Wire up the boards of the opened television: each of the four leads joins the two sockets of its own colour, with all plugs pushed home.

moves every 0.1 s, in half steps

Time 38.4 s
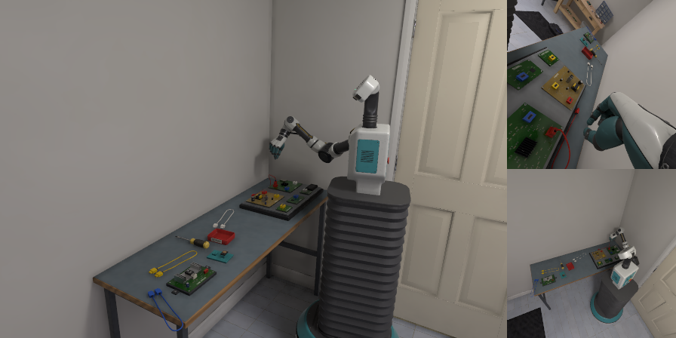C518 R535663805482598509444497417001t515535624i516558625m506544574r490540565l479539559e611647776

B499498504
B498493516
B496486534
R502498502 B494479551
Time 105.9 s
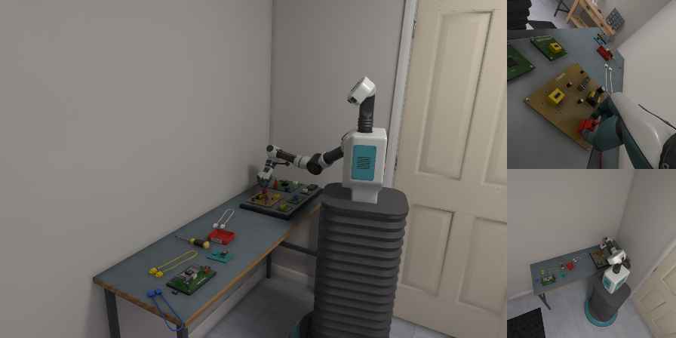C518 R517706774488599503453497412005t517533624i516561625m507545563r490543556l478542551e588655742

R499500496500500500500t502527488i505474488m500500502r500499502l500499501
R499496496t499506497i501494497m500499505r500499503l501499503
R499492496t498491500i499509500m500497508r500498508l501497506
R501474496t498489500i499511500m499499509r500499505l501498507
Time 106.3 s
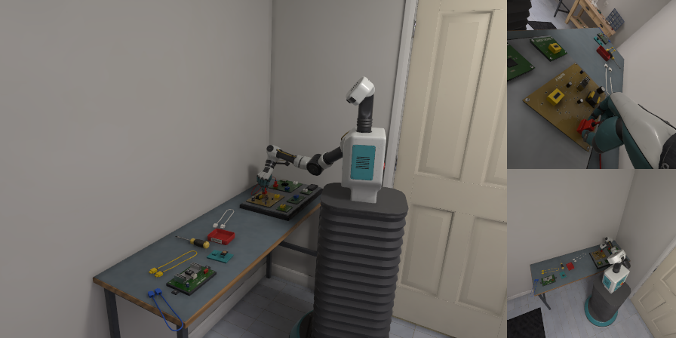C518 R517705774488599502453497412008t517531624i515563624m507543567r490541560l479540554e589655742

R501452496t498488501i499512501m499500508
R502434498t499494501i500505501m499502506r500500502
R502426498t500499500m500501502r500500502l500500501
R502430498i500498500r500500502l500500501
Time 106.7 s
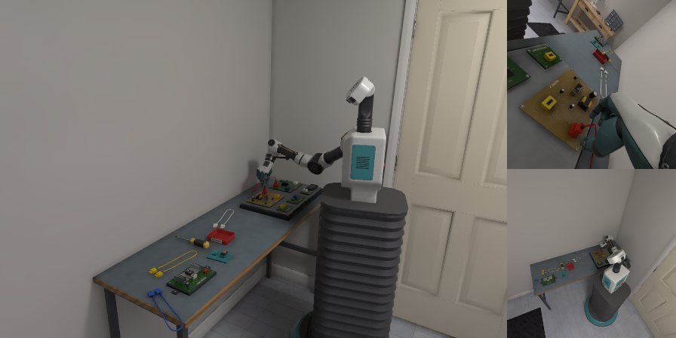C518 R517694774488599503453497412023t515520625i515573626m506544575r490541564l479539559e591654745

R503442497m500500499r500500502
R501464496
R502484498
hold
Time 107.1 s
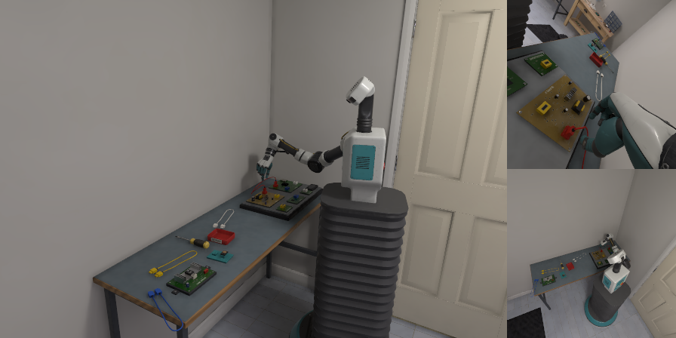C518 R517687774488599503453497412021t515522624i515572625m506544574r490541566l479539560e591653746

hold
hold
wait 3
R503496495503510495500t500502500i500496500
R503494495504522489500t501515497i502485496m500500498r500500498l500500498
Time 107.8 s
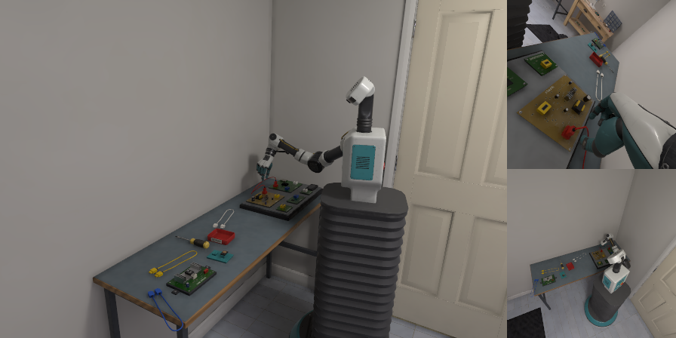C518 R517687774488599503453497412021t515522624i515572625m506544574r490541566l479539560e591653746

R505492495505530487500t500504499i500496499m500499500r500499500l501500500
R505490495505534485500t502516496i502485496m500500498r500500498l500501498
R507490494505536485500t500494502i499506502m500500501r500500501l500500501
R505490495505538487500t501506499i501494499m500500499r500500499l500500499
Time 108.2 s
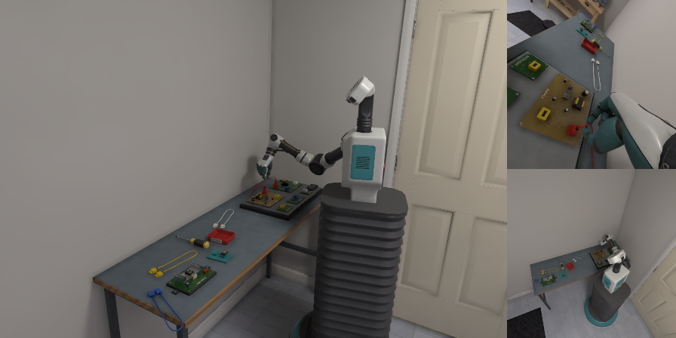C518 R518686774501600508433507426002t516534622i517559623m506543573r490540564l478539558e593656745

R505492495504538489500t499492502i498509502m500500502r500500502l500500501
R505492495504538489500t499495501
R507490494504538489500
R507490494506538490500
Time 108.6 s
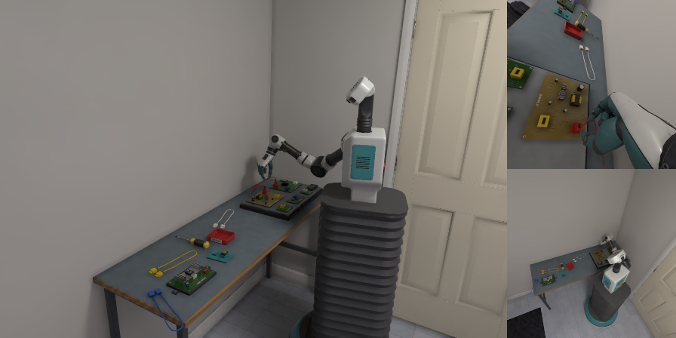C518 R520685773512599508416514447013t515527624i515567625m506543574r490540566l478539559e595659743

R507490496506538492500
R507490496505538493500
R507490496505540495500
R507490496505538497500
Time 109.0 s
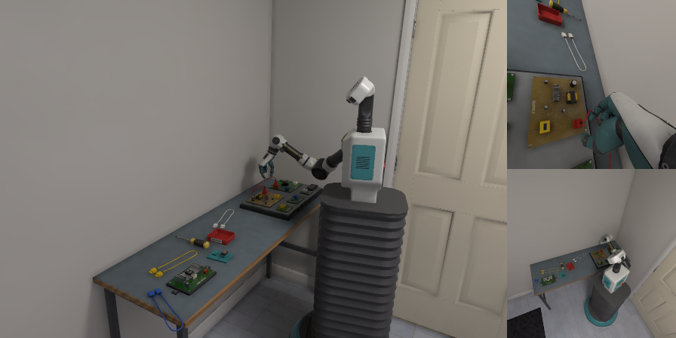C518 R521683773518598508407520469015t515526624i515567625m506543574r490540566l478539559e596662741

R507492496503540497500
R507490496504540499500
R507490496504540499500
R507492496504538499500
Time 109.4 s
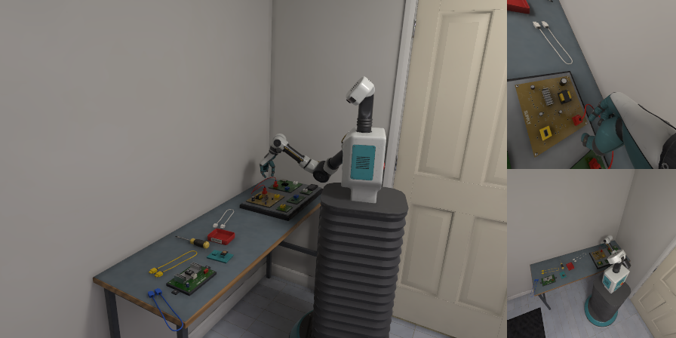C518 R522682773521598505402521496015t515526624i515568625m506543574r490540566l478539559e598665738

R507490496504538501500
R507490496505538503500
R509490496505540503500
R509492496503540503500
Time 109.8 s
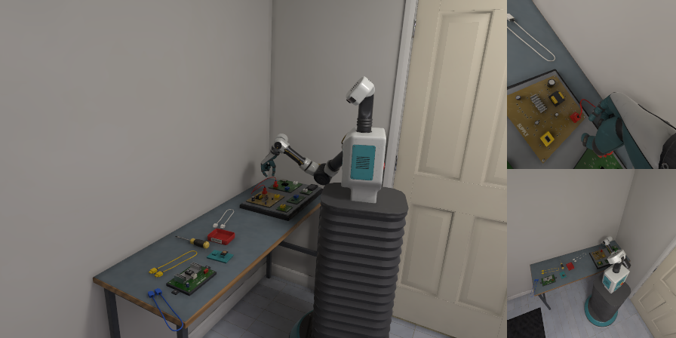C518 R524681772521598501406520527015t515526624i515568625m506543574r490540566l478539559e599668735

R509492496503540505500
R509490496503538505500
R509490496504538507500
R509490496504540507500
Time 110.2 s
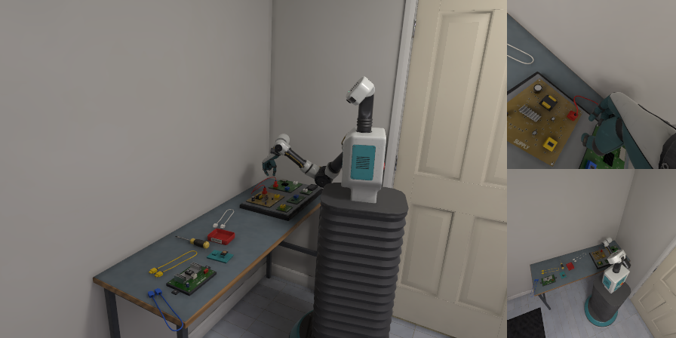C518 R525680772516599498416515553015t515526624i515568625m506543574r490540566l478539559e599670732

R512492497504540507500
R511490495504538507500
R511490495504538509500
R509490496504538509500
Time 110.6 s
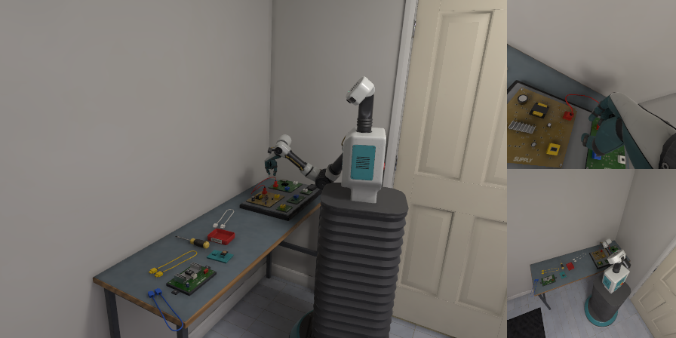C518 R527678771509599496433509574015t515526624i515568625m506543574r490540566l478539559e599673728

R511492495503538512500
R511492495503538512500
R511492495503538512500
R509490496505536511500
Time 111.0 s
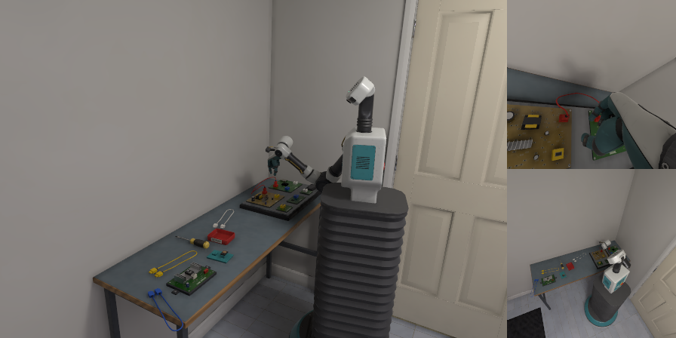C518 R529677771500600497455503589015t515526624i515568625m506543574r490540566l478539559e599675724

R511490495505536513500
R511492495503538514500
R513492495503538514500
R511492493503536514500
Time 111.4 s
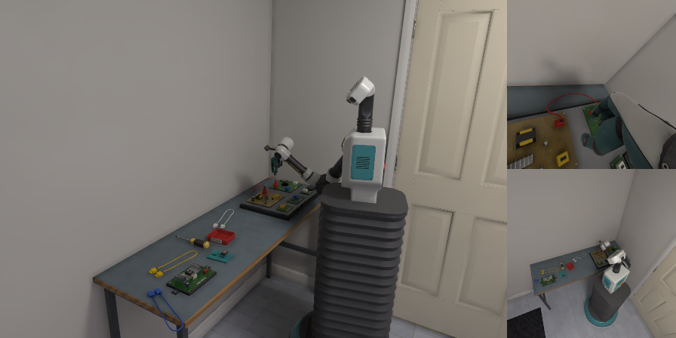C518 R531676771490600501480497598015t515526624i515568625m506543574r490540566l478539559e598677719

R511492493506536515500
R511492493506536515500
R511492495506536515500
R509490494504536516500
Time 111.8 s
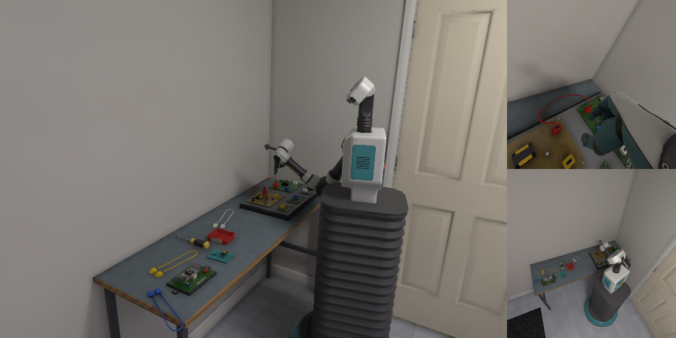C518 R532675770480598508506493600015t515526624i515568625m506543574r490540566l478539559e598679714

R509492494504536516500
R509492494506536517500
R511492493506536517500
R511492493506534517500
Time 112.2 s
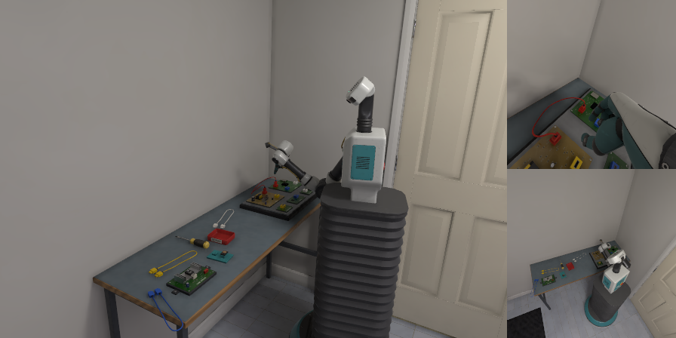C518 R534674770472594517532493594015t515526624i515568625m506543574r490540566l478539559e596680710

R511492493508534517500
R509492494508534517500
R508492492507532515500
R506492492505526513500
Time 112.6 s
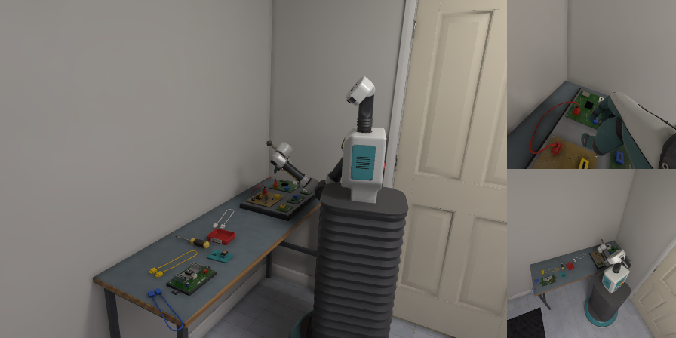C518 R535673770466590529554493584015t515526624i515568625m506543574r490540566l478539559e595680706

R505496495504516507500
R502496498
hold
hold
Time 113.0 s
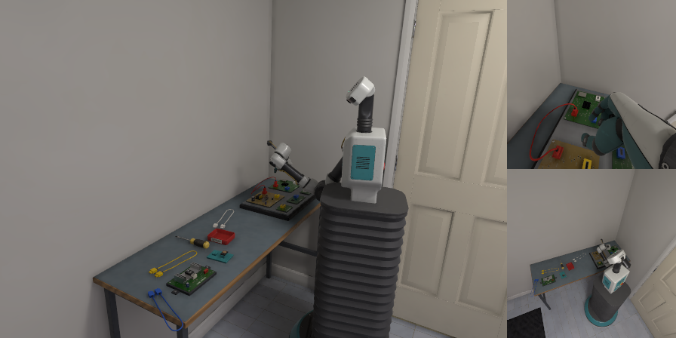C518 R536672769466588533560494580015t515526624i515568625m506543574r490540566l478539559e594680704

hold
B500501500
B501505501
B503510502
B505516503
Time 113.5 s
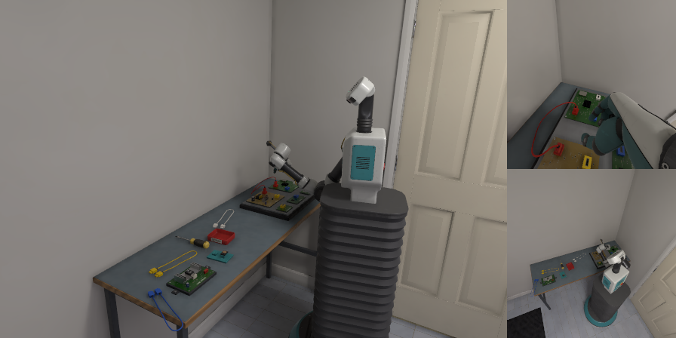C518 R534672767465588532560494580015t515526624i515568625m506543574r490540566l478539559e593680702

B506521504
B507527505
B508532506
B510537507
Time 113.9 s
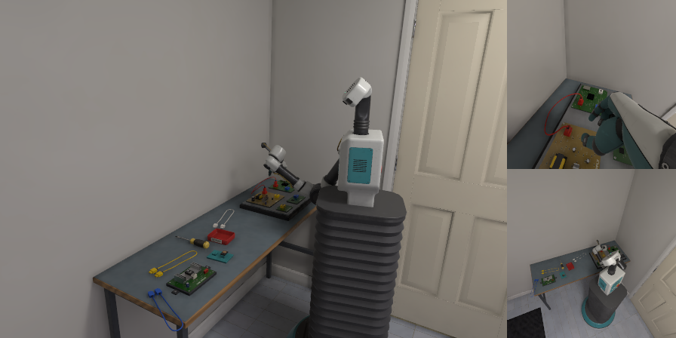C518 R526672755465588532558494581015t515526624i515568625m506543574r490540566l478539559e586680692

B511542508
B512547509
B513551510
B515554511
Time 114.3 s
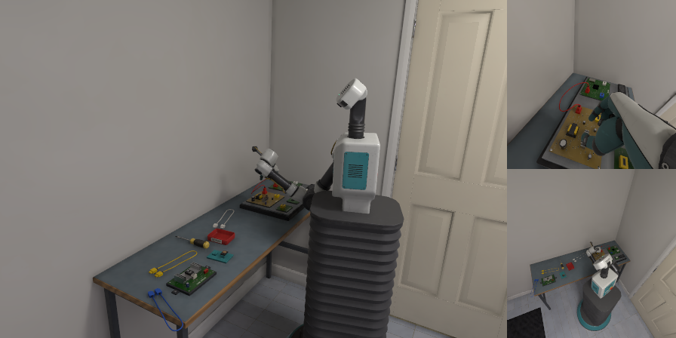C518 R512672735464588531556494582015t515526624i515568625m506543574r490540566l478539559e575680675

B515558511
B516561512
B517564513
B518568513
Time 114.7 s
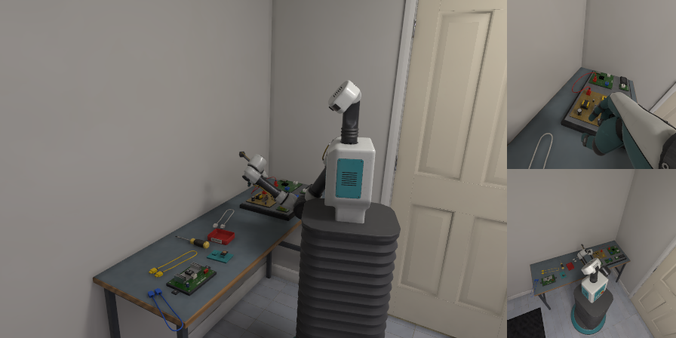C518 R495672708463588530553494584015t515526624i515568625m506543574r490540566l478539559e560680651

B518570513
B518573514
B519573515
B519574514
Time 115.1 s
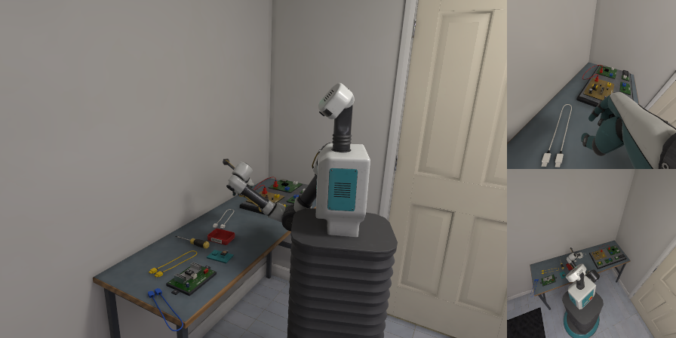C518 R477672676462588528550494586015t515526624i515568625m506543574r490540566l478539559e544680622

B520576514
B520577515
B519574515
B519575514
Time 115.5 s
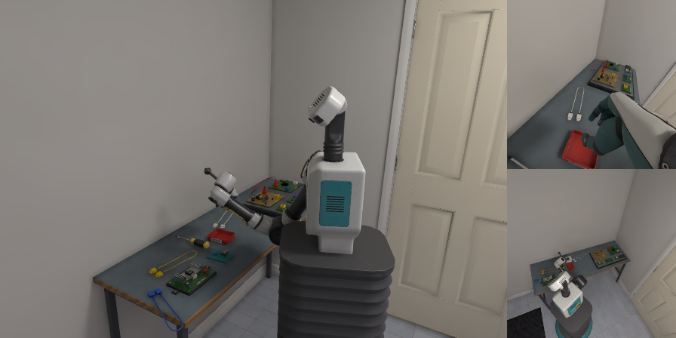C518 R459673642461588527546494589015t515526624i515568625m506543574r490540566l478539559e529680591

B519573514
B519571514
B518571514
B517567513
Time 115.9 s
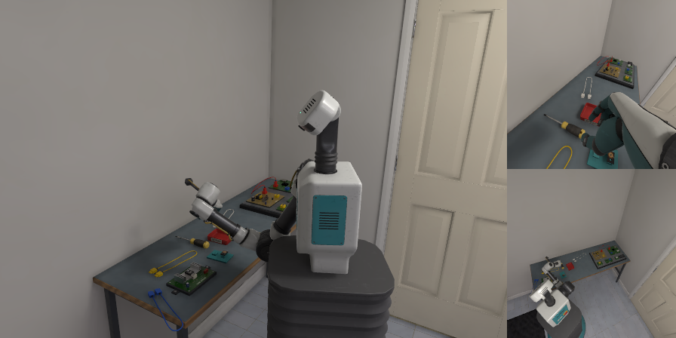C518 R443673609460588525543494590015t515526624i515568625m506543574r490540566l478539559e515680561

B517566513
B517563512
B516560511
B514556511
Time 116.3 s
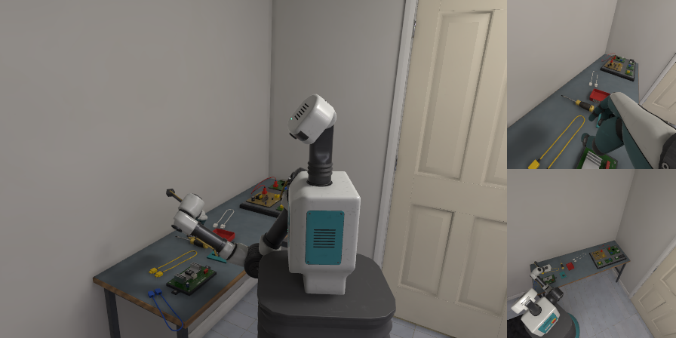C518 R433672584459588524540494591015t515526624i515568625m506543574r490540566l478539559e505680534

B514553510
B513548509
B512544508
B510538507
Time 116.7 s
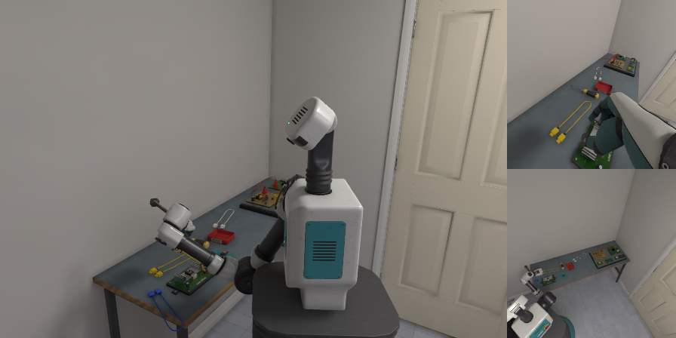C518 R422671557458588523537493593015t515526624i515568625m506543574r490540566l478539559e495679508

B509533506
B507526506
B505521505
B504516503
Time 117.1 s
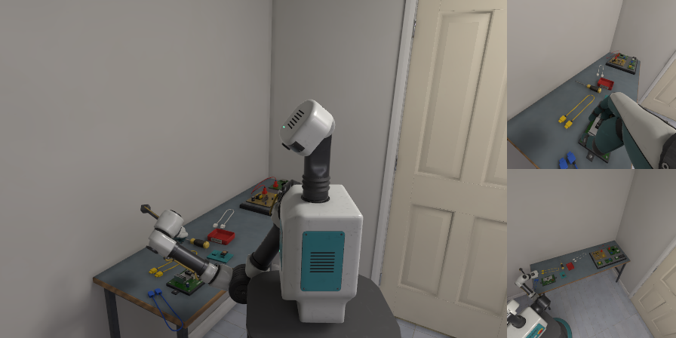C518 R419672546458588522536494593015t515526624i515568625m506543574r490540566l478539559e491679497

B503511502
B502506501
hold
hold
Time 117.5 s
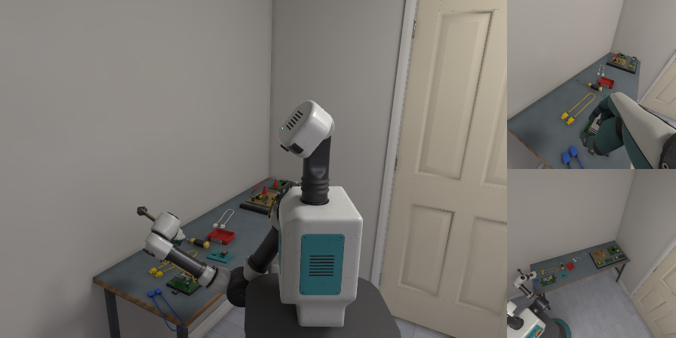C518 R417672543458588522535494593015t515526624i515568625m506543574r490540566l478539559e490679493

hold
hold
hold
hold
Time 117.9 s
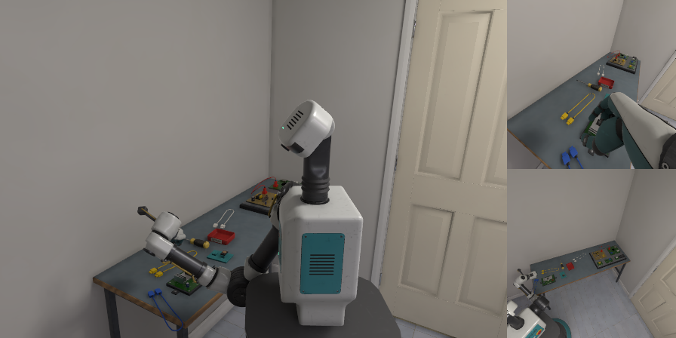C518 R418672543458588522535494593015t515526624i515568625m506543574r490540566l478539559e490679493

hold
hold
R497502497
R496518493500508502500
R493538487501518504500
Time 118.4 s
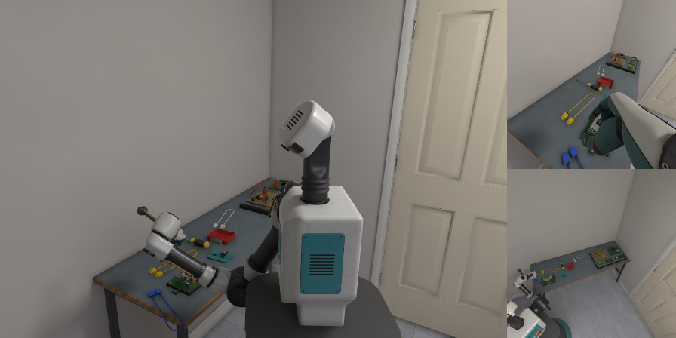C518 R418672543458588523537494593015t515526624i515568625m506543574r490540566l478539559e490679492

R491560486502528508500
R491568486502534510500
R491574486502534510500
R491574486505532511500
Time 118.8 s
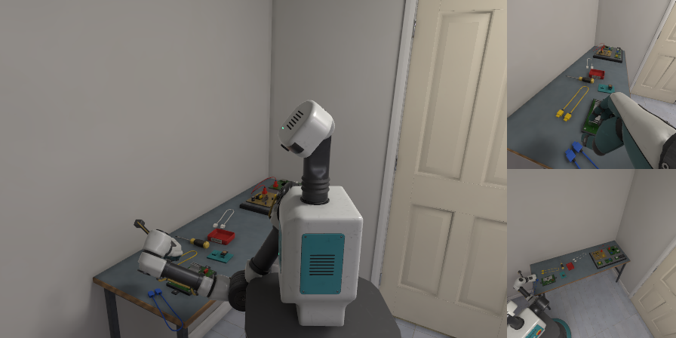C518 R416685541459585533556496583015t515526624i515568625m506543574r490540566l478539559e491680488

R491572486507530511500
R491572488507528513500
R491570488507526513500
R493570489507524515500
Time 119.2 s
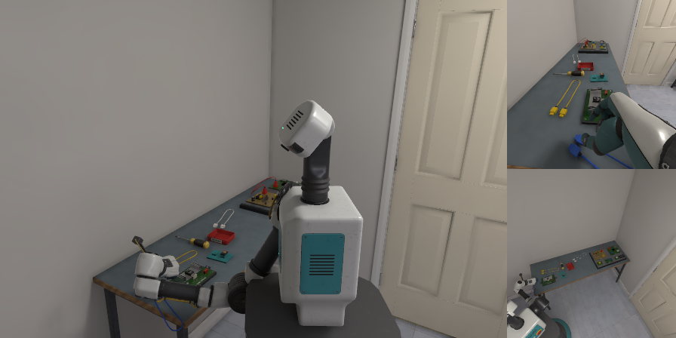C518 R415699539459579545572497570015t515526624i515568625m506543574r490540566l478539559e491680485

R496562491507520513500
R496554493507514511500
R497532495
hold
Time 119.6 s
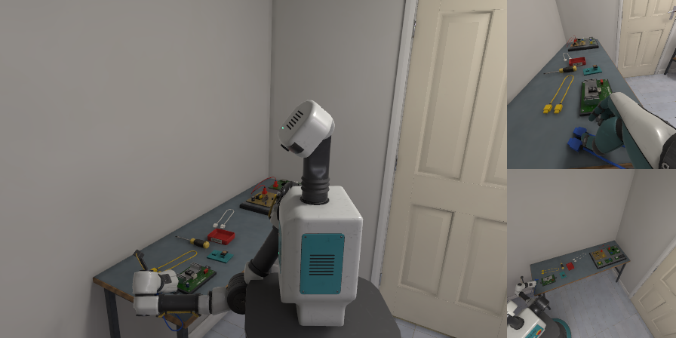C518 R414709538459574553579500562015t515526624i515568625m506543574r490540566l478539559e490679484

hold
hold
hold
R496504499
R493506497
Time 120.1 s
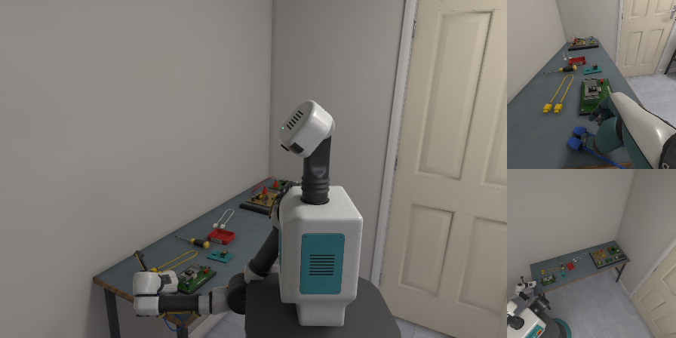C518 R414709538458574552578500562015t515526624i515568625m506543574r490540566l478539559e490679484

R493506497
hold
hold
R498506498t500499500i500501500
R502520502500502500500
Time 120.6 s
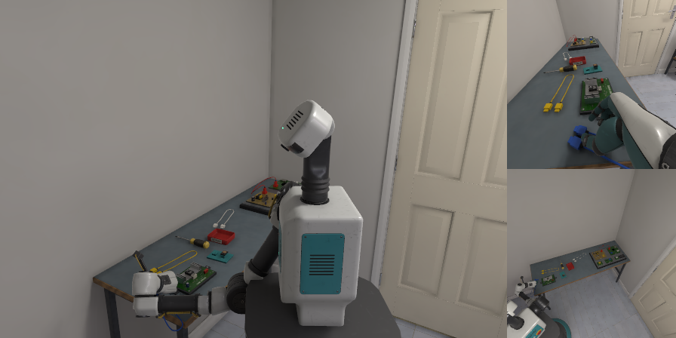C518 R414710538458574552578500562015t515526624i515568625m506543574r490540566l478539559e490679484

R507534503502504500500
R507542503
R500542502
R496532501
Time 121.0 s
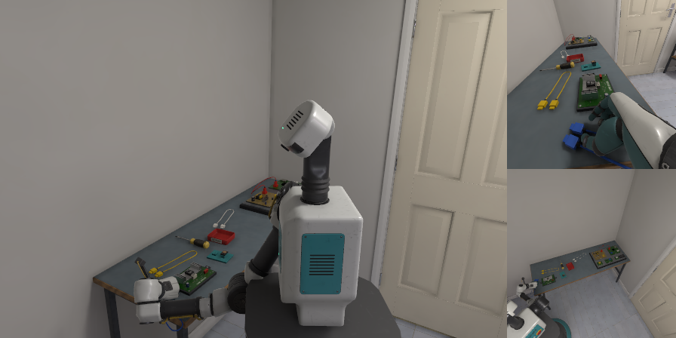C518 R415717539459574554579500561016t515525624i515568625m506543574r490540566l478539559e490679485

R494520499
R487510495
R482504492
R481504490
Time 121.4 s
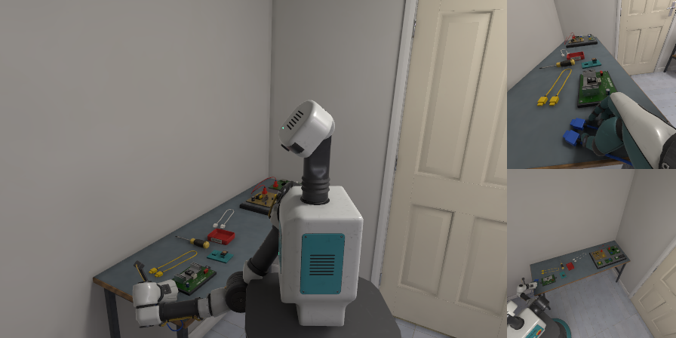C518 R413719539459574554579500561015t515526624i515568625m506543574r490540566l478539559e488678485

R488504494
R501504504
R509502512t500498501
R502504518t500498501
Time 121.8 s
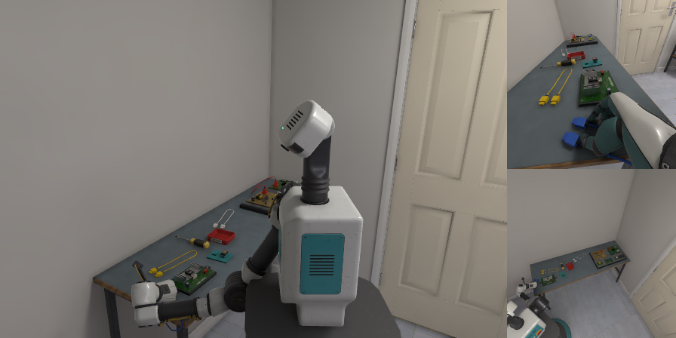C518 R413719539459574553579500561017t515524624i515568625m506543574r490540566l478539559e488678485

R492504518
R489504513t499500500
R491506506
hold
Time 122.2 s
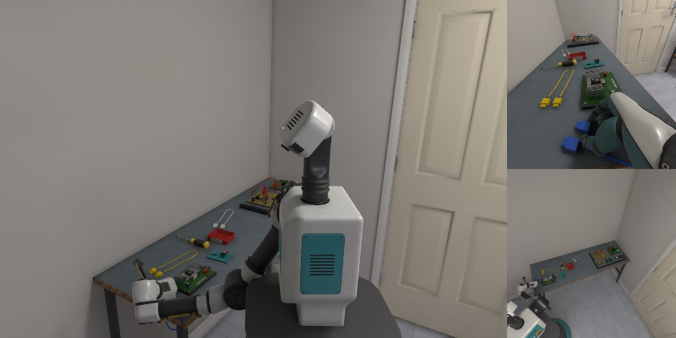C518 R412719542459574554579500561017t515524625i515568625m506543574r490540566l478539559e487678487

hold
hold
Rt500506500i500496501
hold
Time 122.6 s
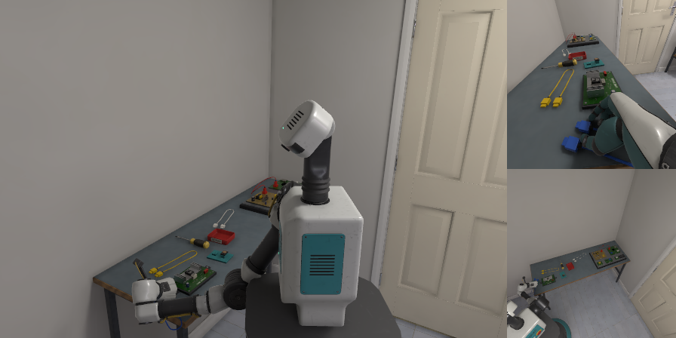C518 R412719542459574553579500561016t515525625i515568625m506543574r490540566l478539559e487678487

Ri500495500
Rt499506499i500492499
Rt499506499
Ri501493500
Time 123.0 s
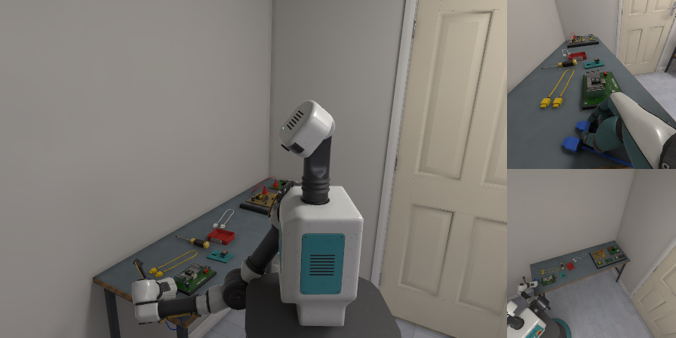C518 R412719543459574554579500561008t516530625i515563626m506543574r490540566l478539559e487678487

Ri501494498r500500499
Rt500512496i502487495m500500497r500500497l501500498
Rt501520493i503480492
Rt502522492i504479492m500500497r500500497l501500497
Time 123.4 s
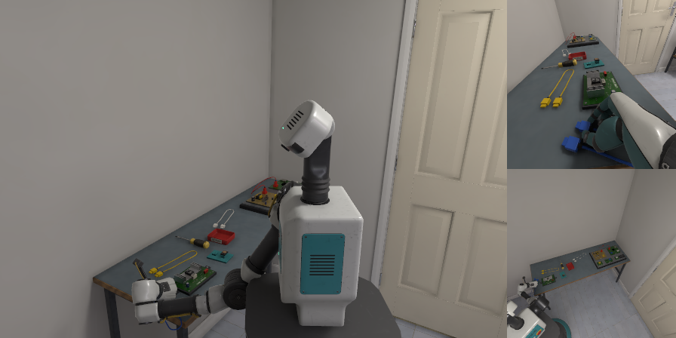C518 R412719542459574554579500561006t516531624i515561625m506544572r490540564l479539558e487678487

Rm500500497r500500497
R498504498m500500497r500500497l501500498
Rm500500497r500500497l500500498
Rm500500497r500500497l500500498
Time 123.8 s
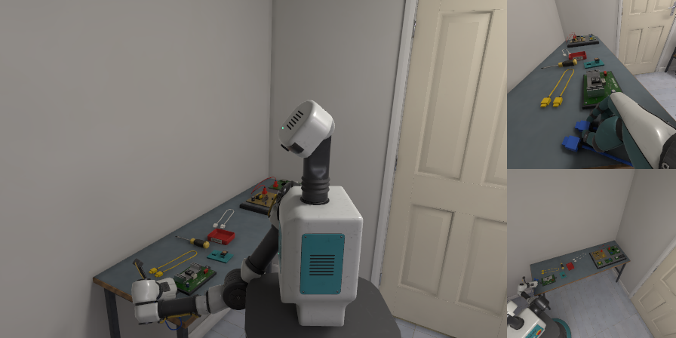C518 R412719542459574553579500561006t516532624i518561626m506544568r490540560l479539555e487678487

hold
R498498498t502525490i502475489m500500497r500501497l500501498
R496472499501498496500t504531486i504469485m500500497
R492440500503498493500t504529488i503471486m500500497l500501498
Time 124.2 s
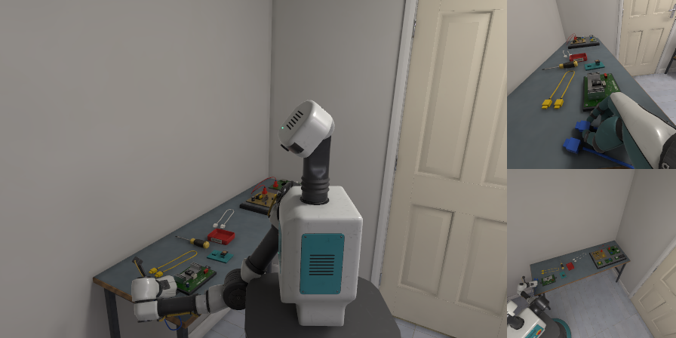C518 R412715543460575553579498561005t516533624i516561625m506544565r491541557l479540552e487678487

R485410499508496488500t503520493i502479492m500501497r499501498
R482396500511494485500t502514496i502485495l500501499
R478388501511492483500t502515495r499501499l500501499
R476386501509492484500t502518494i502481493r500502499
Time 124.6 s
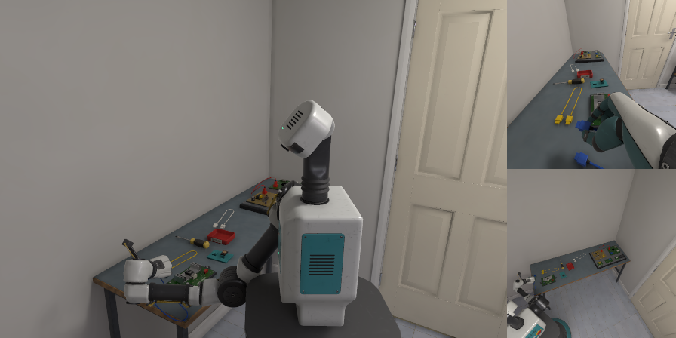C518 R409694543465575556575487565006t517532624i515561625m506545562r490542556l478542551e483675487

R476388503509492484500t502515495i503485495
R474390504507492486500r500501500
R474390504507490486500
R474390504507488486500i501484494
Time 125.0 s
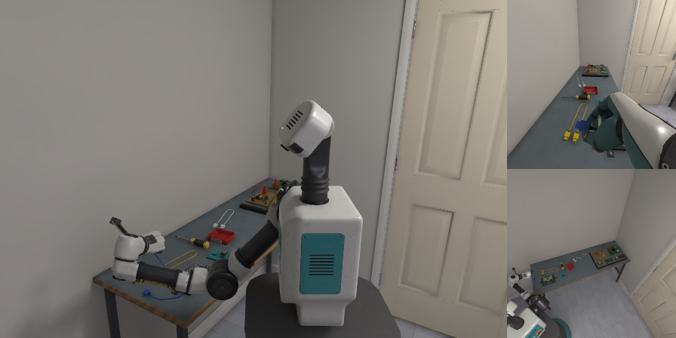C518 R404670544469576558569476569006t517532624i517561626m506545562r490543556l478542551e475669487

R472390504507488486500
R472390504506488488500
R472390504504488489500
R474390504501488487500
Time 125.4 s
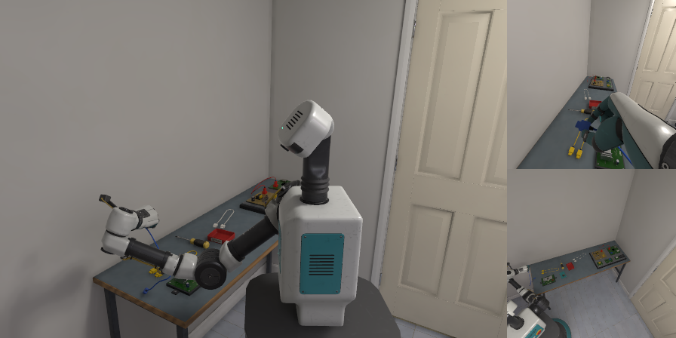C518 R400647546470576557560468573006t517532624i515561625m506545562r490543556l478542551e466661488

R474388504501488487500
R476390503501486487500
R476388503501486487500
R478388503499484488500
